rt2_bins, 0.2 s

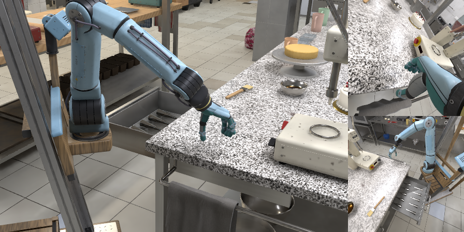R 634 -377 253, 3 2 -100, 97 24 4, 68, tips 15 5 124, 21 88 126, 4 89 125, -12 89 122, -27 93 108. Camera 170 -1552 889, 24 88 -42, 97 -26 2

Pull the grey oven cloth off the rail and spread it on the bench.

0 120 115 120 128 126 154 124 128 134 128 128 123 128 128 122 128 128 122 128 128 122 128
